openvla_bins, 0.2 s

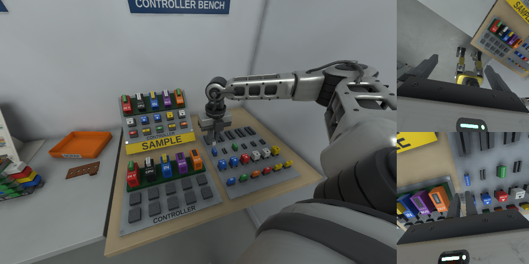R 58 33 557, 0 78 62, 95 -19 23, 13. L -331 -46 60, 0 78 62, 81 -36 46, 110. Base. Head -36 38. Camera 473, 0 -78 -62

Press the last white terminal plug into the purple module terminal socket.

93 136 118 128 128 128 0 128 128 128 128 128 128 255 128 128 128 128 128
